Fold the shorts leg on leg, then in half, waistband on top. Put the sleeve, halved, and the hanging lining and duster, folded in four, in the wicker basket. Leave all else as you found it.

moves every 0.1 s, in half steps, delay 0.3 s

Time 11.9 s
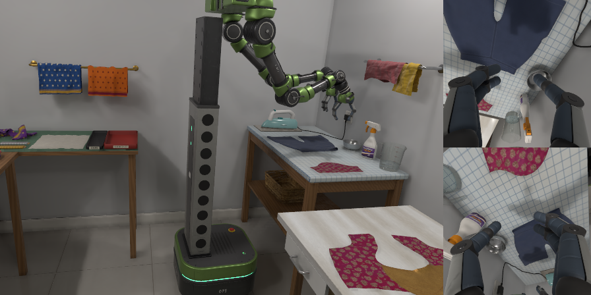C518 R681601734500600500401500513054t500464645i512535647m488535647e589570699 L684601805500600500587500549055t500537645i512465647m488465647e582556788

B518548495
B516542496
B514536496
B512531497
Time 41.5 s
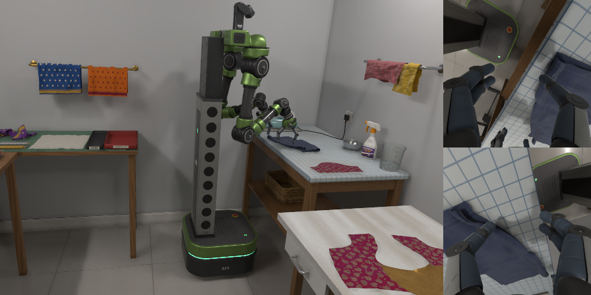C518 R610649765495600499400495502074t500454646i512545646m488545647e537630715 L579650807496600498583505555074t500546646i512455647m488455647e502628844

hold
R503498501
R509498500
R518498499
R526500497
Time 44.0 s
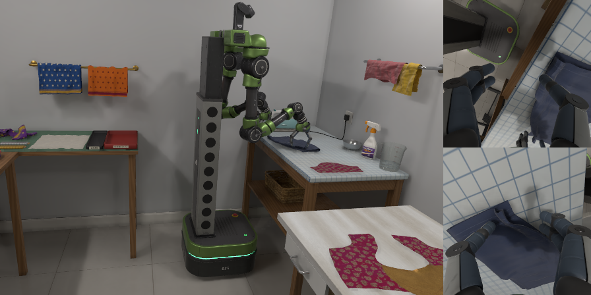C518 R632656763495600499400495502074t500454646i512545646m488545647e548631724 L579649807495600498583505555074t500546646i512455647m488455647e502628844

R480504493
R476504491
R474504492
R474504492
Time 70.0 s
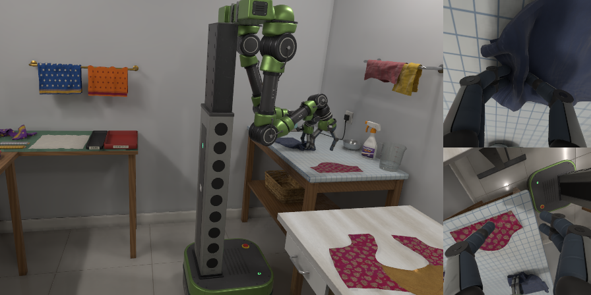C518 R635626660495600499400495502075t500453645i512545646m488545647e552603620 L645660775501600498472502596024t500521645i512480646m488480646e565598739

L492512509t500482492i500515495m500515495
L493510508t500488495
Lt500495498i500509498m500508498
Lt500498500i500506499m500505499
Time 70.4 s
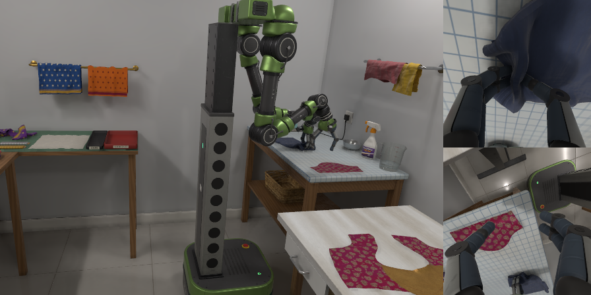C518 R635627660495600499400495502075t500453645i512545646m488545647e552603620 L645660775501600498472503596004t500508641i512486644m488486644e565598740

Lt500500501i500504500m500503500
Lt500502501i500502500m500502500
Lt500503502i500501501m500501501
Lt500504502i500500501m500500501
Lt500504502m500499501
Li500499501
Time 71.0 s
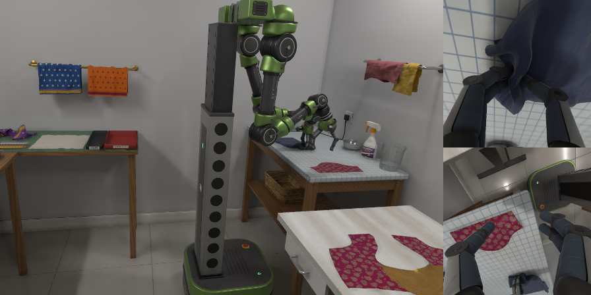C518 R635626660495600499400495502075t500453645i512545646m488545647e552603620 L644660776501600498472502596006t500509642i512486644m488486645e565598740

Lt500503501m500499501
Lt500501501i500500501m500500501
Lt500492497i500507499m500507499
Lt500482491i500515495m500515495
Lt500476486i500522491m500521491
Lt500478487m500520491
L494504501
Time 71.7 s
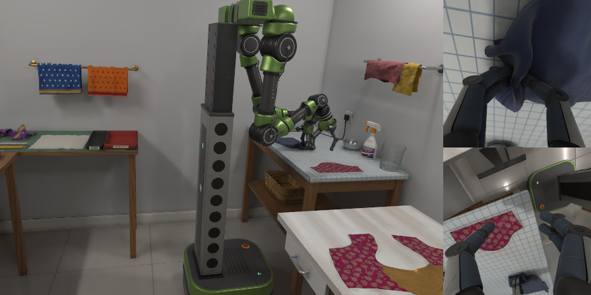C518 R635626660495600499400495502075t500453645i512545646m488545647e552603620 L644660776501600498472502596008t500511644i512486645m488486645e565598740

L494498501
L496490500
L494482501498500501500i500519492
L495474503497500499500
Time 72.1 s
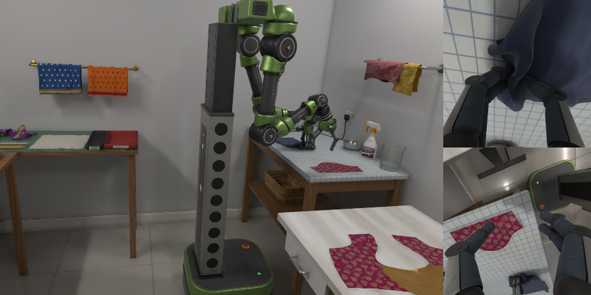C518 R635626660495600499400495502075t500453645i512545646m488545647e552603620 L644660776501600498472502596001t500507642i512489644m488489644e565598740

L495466507496500498500
L494460513496500498500
L493458516
L493460520496500500500m500519492
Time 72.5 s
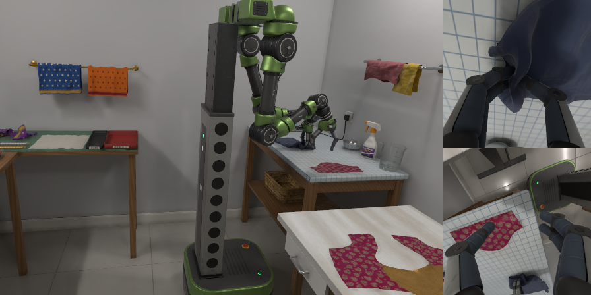C518 R635626660495600499400495502075t500453645i512545646m488545647e551603620 L644657776501600497472504596000t500507642i512490644m488490644e564598740

L492462523496500500500
L493464527495500499500i500519491
L491466528
L490470527496500498500
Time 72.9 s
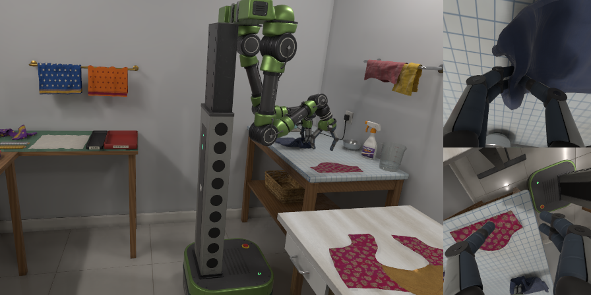C518 R635626660495600499400495502075t500453645i512545646m488545647e551603620 L643651779502600495472506596000t500507642i512490644m488490644e564598741

L491476524m500519491
L492482518497500499500
L495488515
L497492506
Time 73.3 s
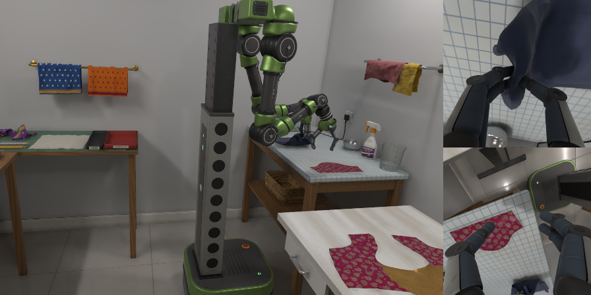C518 R635626660495600499400495502075t500453645i512545646m488545647e551603620 L642646783503600492473508596000t500507642i512490644m488490645e564598742

hold
hold
hold
hold
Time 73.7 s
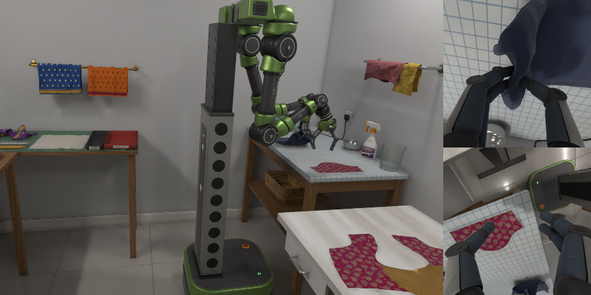C518 R635626660495600499400495502075t500453645i512545646m488545647e551603620 L641644786503600491472509596000t500507642i512490644m488490645e564598743

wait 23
L498498501499500498500
L498496504497500499500
L496492509495500499500
L495490515492500498500
L493488520489500497500
L492488526488502495500
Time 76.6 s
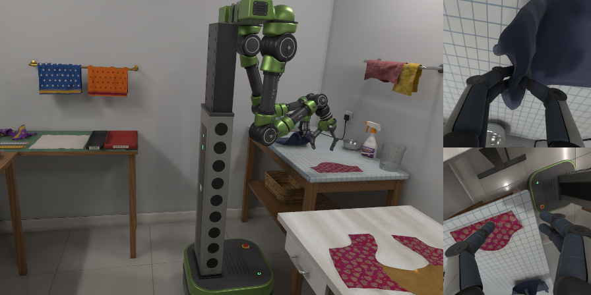C518 R635626660495600499400495502075t500453645i512545646m488545647e551603620 L641643786503599490473510596000t500507642i512490644m488490645e564598744

L490486531484502496500
L489488536481502495500
L489490541479500496500
L487494542478500494500
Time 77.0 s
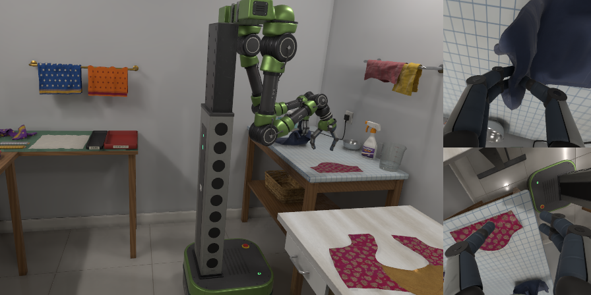C518 R635626660495600499400495502075t500453645i512545646m488545647e551603620 L640642789505599484473517595000t500507642i512490644m488490645e564597746

L488498544478500494500
L486504545478502494500
L486508545476502495500
L486514545475502493500
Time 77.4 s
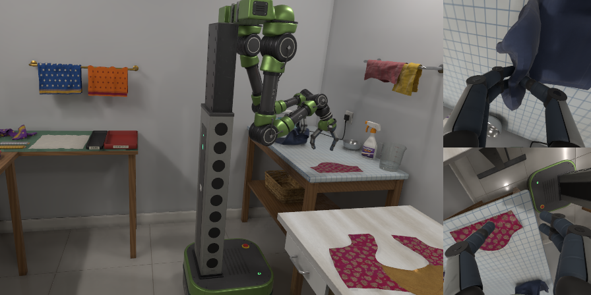C518 R635626660495600499400495502075t500453645i512545646m488545647e551603620 L639641796508596472474529592000t500507642i512490644m488490645e566596752

L488516544475500493500
L487518542477500492500
L490520538478500494500
L489522534478502494500
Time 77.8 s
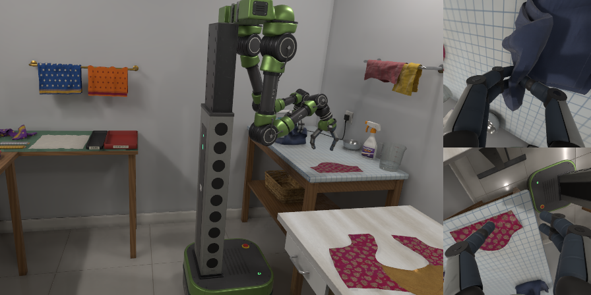C518 R635626660495600499400495502075t500453645i512545646m488545647e551603620 L637642802510591460476541588000t500507642i512490645m488490645e567594757

L492522530478502494500
L493524527478502494500
L493524525481500495500t500479488
L494526522481500495500
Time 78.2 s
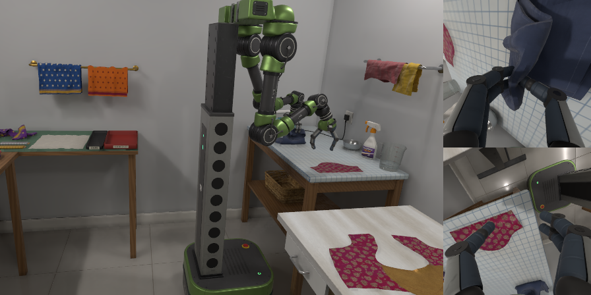C518 R635626660495600498400495502075t500453645i512545646m488545647e551603620 L635646809514584447479555581000t500507641i512490645m488490645e569590766

L494526517484500496500
L495524515486500496500
L494520510489500497500
L497516506492500498500
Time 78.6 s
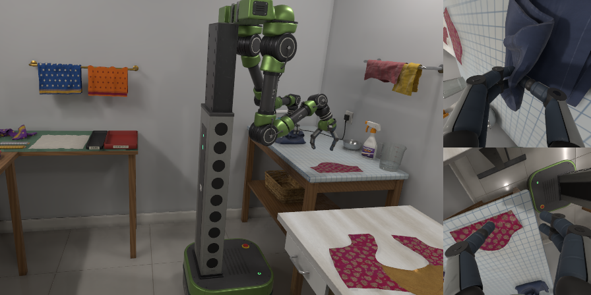C518 R635626660495600498400495502075t500453645i512545646m488545647e551603620 L634650813516577438481564575000t500506641i512490645m488490645e570587771

L498510504
L498506501497500499500
L497502499499500498500
L499500498
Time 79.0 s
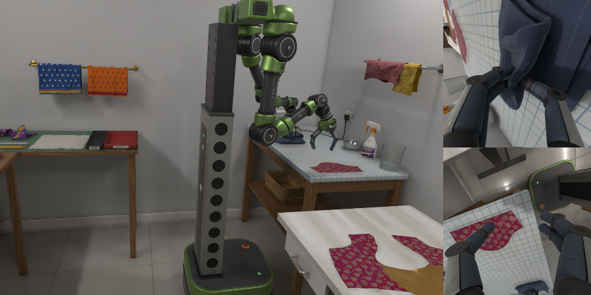C518 R635626660495600498400495502075t500453645i512545646m488545647e551603620 L634654815517571432482570569000t500506641i512489645m488490645e573582777

hold
hold
hold
hold
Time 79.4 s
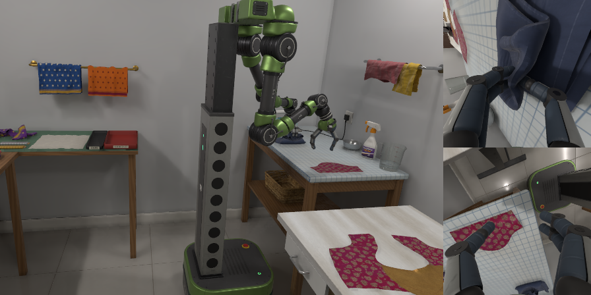C518 R635626660495600498400495502075t500453645i512545646m488545647e551603620 L634655816518571431483571569000t500506641i512489645m488490645e573582778

hold
L498496497
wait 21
L500496496m500519491
L500494493t500488494i500513495m500512494
L500492493t500504501i500500499m500499499
L499492494t500512504i500493501m500493501
L497492495t500518504i500487501m500488501
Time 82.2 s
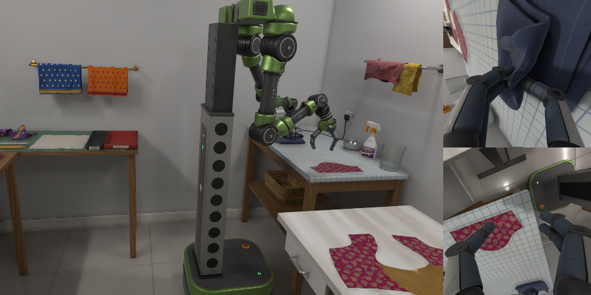C518 R635626660495600498400495502075t500453645i512545646m488545647e551603620 L634655815518571432483571569000t500506641i512489645m488490645e572582777

L497492495i500490502m500491502
L498492497t500511501i500490501m500490501
L498492497t500504500i500496500m500495500
L498492497t500504500i500494500m500494500
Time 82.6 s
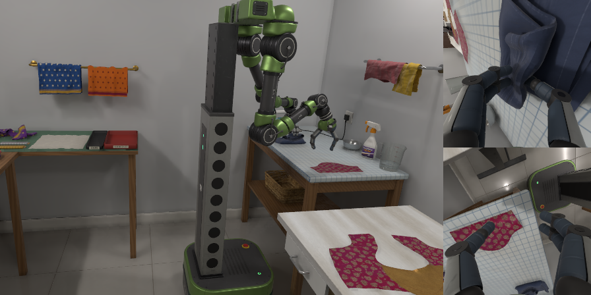C518 R635626660495600498400495502075t500453645i512545646m488545647e551603620 L634654815518571432483571569025t500522645i512480646m488480646e572583777

L499492498t500503500m500496500
L497492499t500505500i500495500m500495500
L497492499i500496500m500496500
L497492499t500505500i500495500m500495500
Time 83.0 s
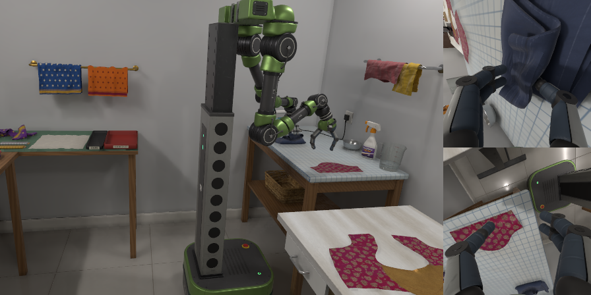C518 R635626660495600498400495502075t500453645i512545646m488545647e551603620 L634653815518571432483571569036t500527646i512474646m488474647e572583776

L497492499m500496500
Lt500503500i500497500
L497494499504500502500t500503500i500496500m500496500
L499496498508500502500i500497500
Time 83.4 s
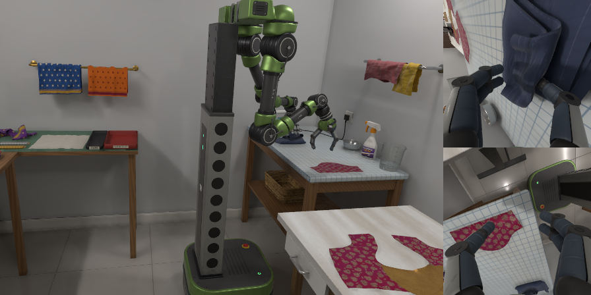C518 R635626660495600498400495502075t500453645i512545646m488545647e551603620 L634652815518571431483571569048t500533646i512468647m488468647e572583776

L500494496514500504500t500504500i500496500m500496500
L501494495521500504500t500504500i500496500m500496500
L503492494524500505500t500504500i500496500m500496500
L502494492528500505500t500505500i500495500m500495500
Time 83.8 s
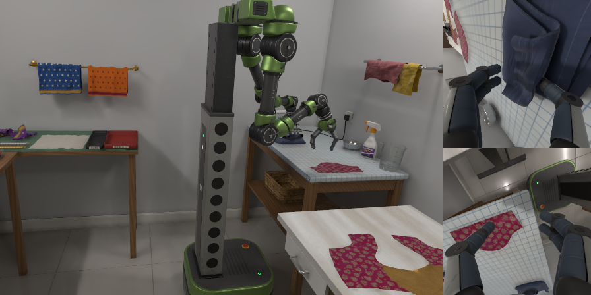C518 R635626660495600498400495502075t500453645i512545646m488545647e551603620 L634652815517573433482569570053t500536646i512465646m488465647e572584776

L503492494529500506500
L502494492530500508500t500506500i500494500m500494500
L501492495530500508500t500504500i500496500m500496500
L502494492532500507500t500506500i500493500m500493500
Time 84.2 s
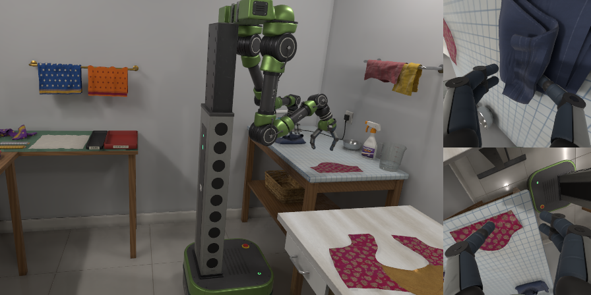C518 R635626660495600498400495502075t500453645i512545646m488545647e551603620 L634651815514583446480556580064t500542646i512460646m488460647e570588769

L502494492531500505500t500503500i500496500m500496500
L503494494529500506500t500506500i500494500m500494500
L501494495529500506500t500504500
L501494495525500507500t500505500i500495500m500495500
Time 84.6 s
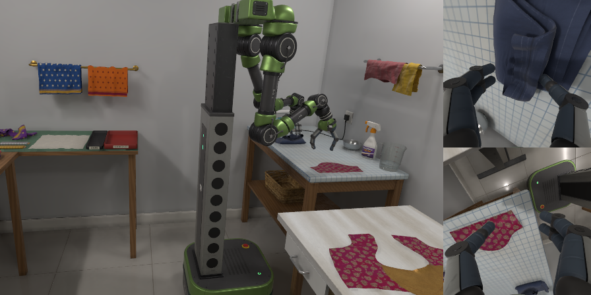C518 R635626660495600498400495502075t500453645i512545646m488545647e551603620 L635650814510592461478540589076t500547646i512454647m488454647e568591763

L501496495521500504500t500504500i500496500m500496500
L500496496514500504500
L500498496510500501500
L499498498505500501500
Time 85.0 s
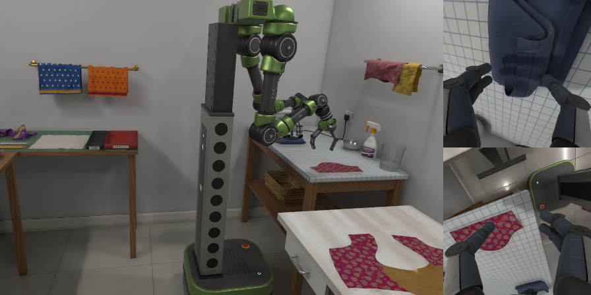C518 R635626660495600498400495502075t500453645i512545646m488545647e551603620 L635650814506597475476525594087t500553646i512449647m488449647e568593758

hold
hold
hold
hold
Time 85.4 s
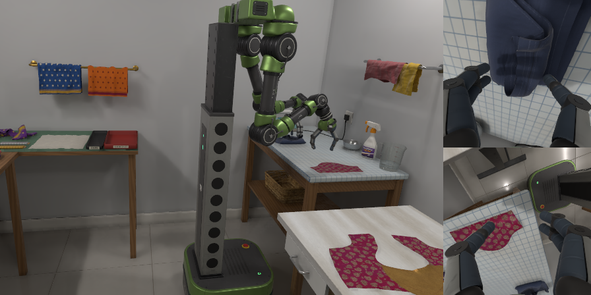C518 R635626660495600498400495502075t500453645i512545646m488545647e551603620 L635650814505598480476521595089t500554646i512448647m488448647e567594757

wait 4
L499498498503500501500t500501500i500498500m500498500
L497498499507500500500t500504500i500496500m500496500
L496498498514500504500
L496500498521500504500t500504500i500496500m500496500
L496502498526500506500t500505500i500495500m500495500
L497504499531500505500i500495500m500495500
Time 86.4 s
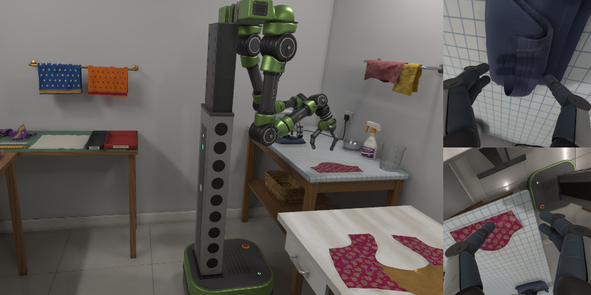C518 R635626660495600498400495502075t500453645i512545646m488545647e551603620 L635650814505598482476519595094t500556646i512445647m488445647e567594756

L497506499529500506500t500505500i500495500m500495500
L497508499525500507500
L498510501516500504500
L497512502511500503500
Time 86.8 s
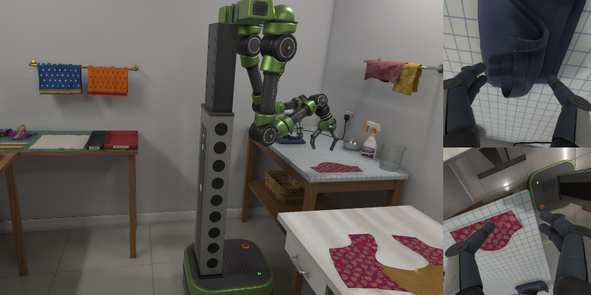C518 R635626660495600498400495502075t500453645i512545646m488545647e551603620 L635650814502600494476506597103t500561646i512441647m488441647e566595753

L497516502
L497520502
L497520502
L498516504
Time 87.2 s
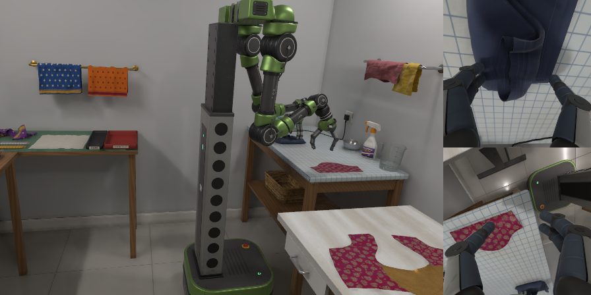C518 R635626660495600498400495502075t500453645i512545646m488545647e551603620 L635652815499600506475494597109t500564646i512438647m488438647e565596751

L495512507
L495506512
L494504517
L492502523
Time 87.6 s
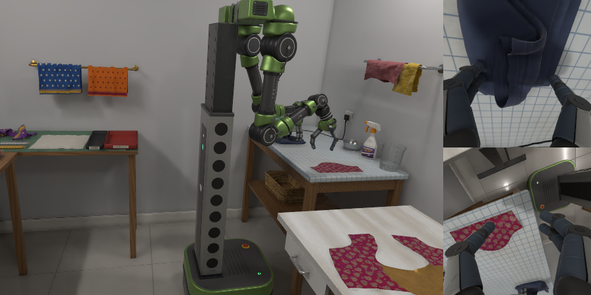C518 R635626660495600499400495502075t500453645i512545646m488545647e551603620 L635656816498600507475493597109t500564646i512438647m488438647e566596751

L492502526
L491500528
L493500527
L493498525m500501500
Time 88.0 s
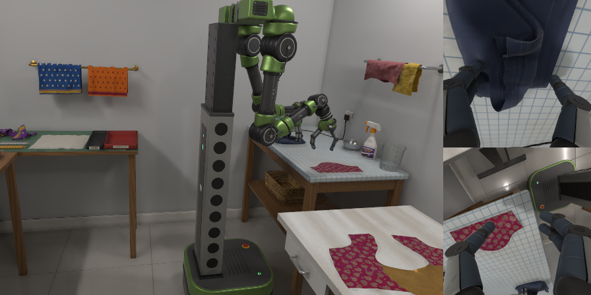C518 R635626660495600499400495502075t500453645i512545646m488545647e551603620 L634657819498600506476493597110t500564646i512437647m488437647e566595752

L492498523
L492498523
L492498523
L493498525m500502500
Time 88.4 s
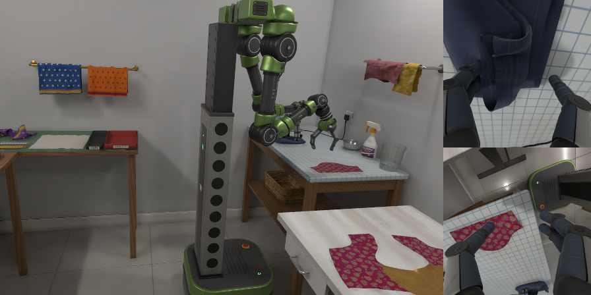C518 R635626660495600499400495502075t500453645i512545646m488545647e551603620 L633657823498600506476493597110t500564646i512437647m488436647e567595754

L493496525
L492496523
L493496520m500502500
L494496517
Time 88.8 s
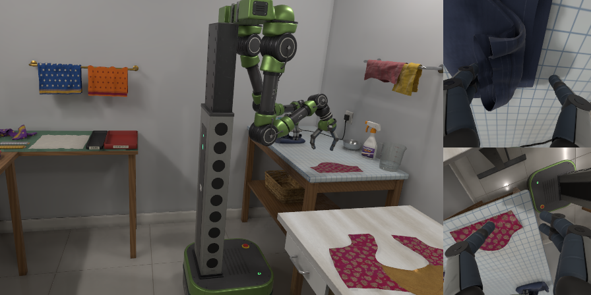C518 R635626660495600499400495502075t500453645i512545646m488545647e551603620 L632657827498600506476493597110t500564646i512437647m488436646e567594756

L495496512i500501500
hold
L498498504
Lm500501501
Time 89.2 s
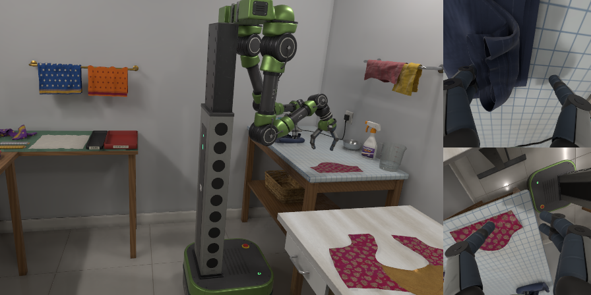C518 R635626660495600498400495502075t500453645i512545646m488545647e551603620 L631656831498600506476493597110t500564646i512437647m488437646e568593758

hold
hold
Lm500502501
hold
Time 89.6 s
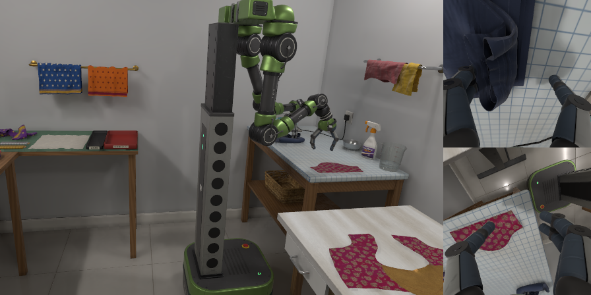C518 R635626660495600498400495502075t500453645i512545646m488545647e551603620 L631656832498600506476493597110t500564646i512437646m488437646e568593758

hold
Li500501500
hold
hold
hold
Lm500502500
hold
hold
Lm500501500
Li500501501
hold
Lm500501500
hold
Li500501500
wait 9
L498498497t500495501i500504501m500505501
Lt500497500i500503500m500504500
L498496497499500498500t500494501i500505501m500505501
L498496497t500484501i500513501m500513501
L498496497497500499500t500497499i500504499m500505500
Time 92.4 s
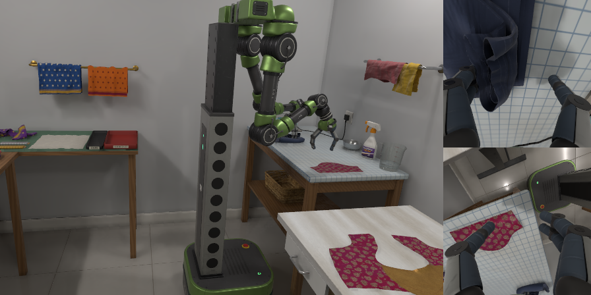C518 R635626660495600498400495502075t500453645i512545646m488545647e551603620 L631656831498600506476493597105t500561646i512439647m488439647e568593758

L498496497t500499498i500502499m500503499
L499494498t500500498i500502499m500503499
Lt500497500i500505500m500504500
L499494498t500494500m500505500
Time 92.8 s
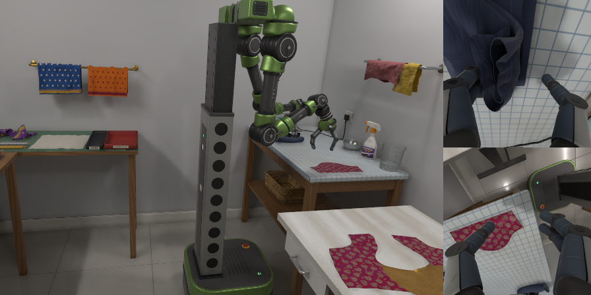C518 R635626660495600498400495502075t500453645i512545646m488545647e551603620 L631656831499600505476495597090t500553646i512446647m488446647e567593758

L499494498499500498500i500505500m500505500
L497492499497500499500t500495500i500505500m500505500
L497492502t500496500i500505500m500505500
L497492502t500495500i500505500m500506500
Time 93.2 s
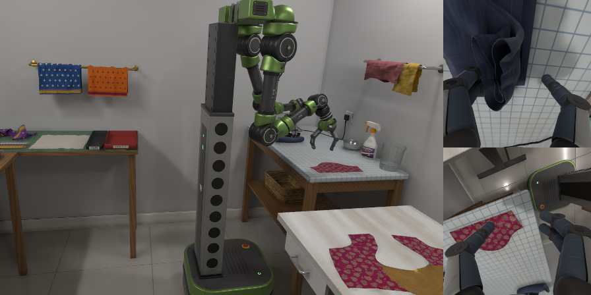C518 R635626660495600498400495502075t500453645i512545646m488545647e551603620 L631655831499600505476495597083t500549645i512449647m488450646e567593758

L498492504i500505500
L498492504499500498500t500495500i500505500m500505500
L498490504i500505500m500505500
L497492502497500499500t500495500i500505500m500505500
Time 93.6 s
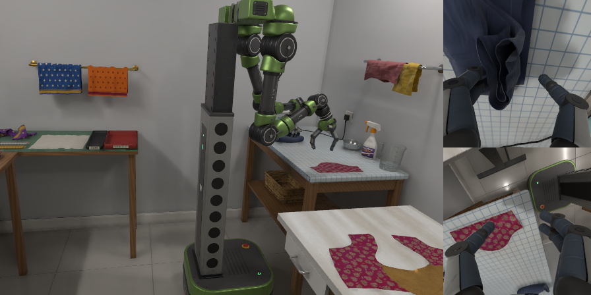C518 R635626660495600498400495502075t500453645i512545646m488545647e551603620 L630654831499600504476496597073t500544645i512454646m488455646e567593759

L497492502i500505500m500505500
L497492502t500495500i500505500m500505500
Li500505500m500505500
L498494501497500499500t500495500i500505500m500505500
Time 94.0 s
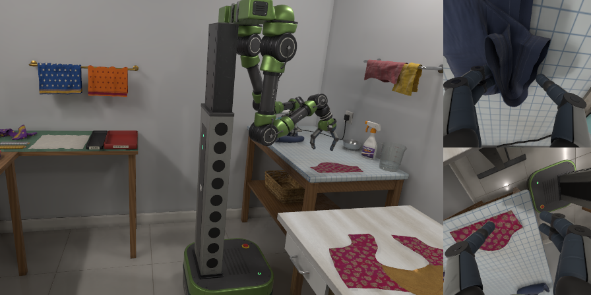C518 R635626660495600498400495502075t500453645i512545646m488545647e551603620 L630653832500600502476498597063t500539645i512459646m488459646e568593759

L498494501i500505500m500505500
L498494501t500495500i500505500m500505500
L497494499i500505500m500505500
Lt500496500i500505500m500505500
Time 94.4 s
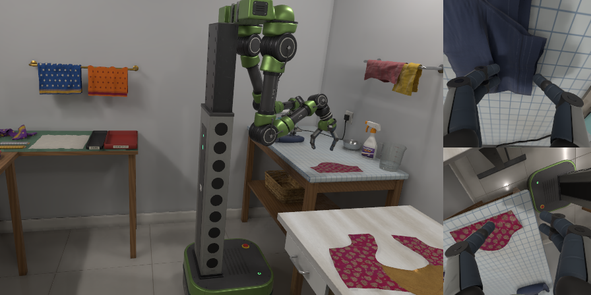C518 R635626660495600498400495502075t500453645i512545646m488545647e551603620 L630652833500600501476499597053t500534645i512465647m488464647e568593760

L497496499499500498500t500497500i500505500m500505500
L498496501t500494499i500505499m500505499
Lt500485496i500510498m500511498
L498496501498500501500t500497500i500502500m500502500
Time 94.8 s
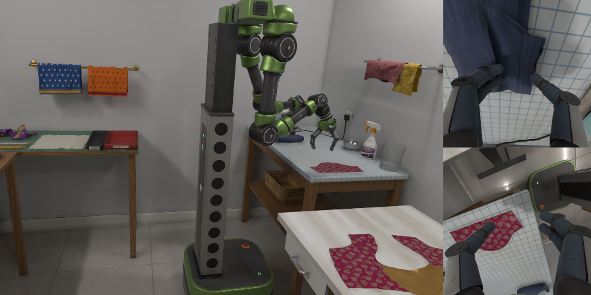C518 R635626660495600498400495502075t500453645i512545646m488545647e551603620 L630652833500600501476499597043t500530645i512470647m488469647e568593760

Lt500504501i500499501m500500501
hold
hold
hold
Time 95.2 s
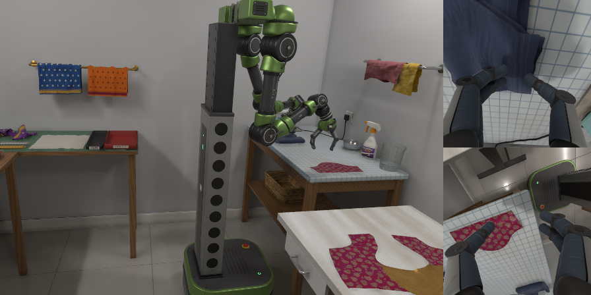C518 R635626660495600498400495502075t500453645i512545646m488545647e551603620 L630652833500600500476500597032t500524645i512475646m488474646e568592761

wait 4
L499498494502500499500
L499496489504500500500
L497494483508500502500
L497494479513500502500i500499500
L497494470516500504500
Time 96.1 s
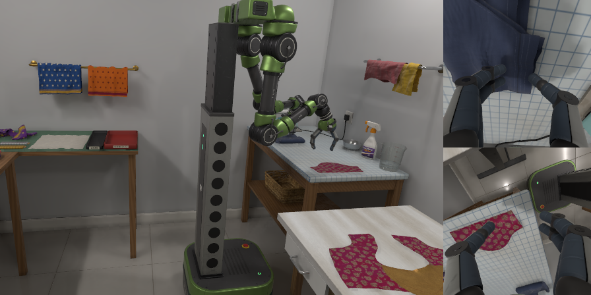C518 R635626660495600498400495502075t500453645i512545646m488545647e551603620 L630652833500600500476500597038t500528645i512473647m488473647e568592760

L498494464519500505500
L499494462519500505500
L500494463520500502500t500501500m500499500
L498496464518500503500
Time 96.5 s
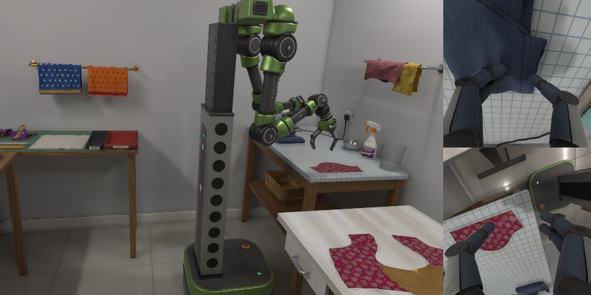C518 R635626660495600498400495502075t500453645i512545646m488545647e551603620 L630651829498600507476492597038t500528645i512473647m488473647e566595755

L497496467515500503500
L498498469511500503500
L499498473508500502500
L501500477505500501500
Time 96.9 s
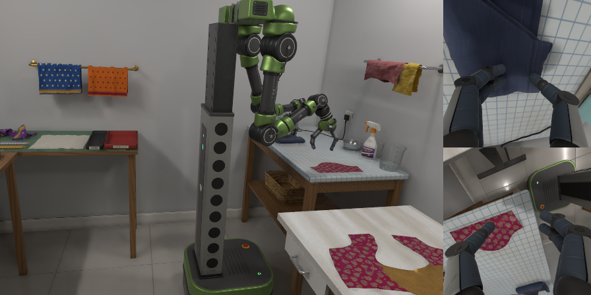C518 R635626660495600498400495502075t500453645i512545646m488545647e551603620 L630650824496598518476481595039t500529645i512473647m488473647e563597750

L500502479
L501508481
L499514482
L500520484
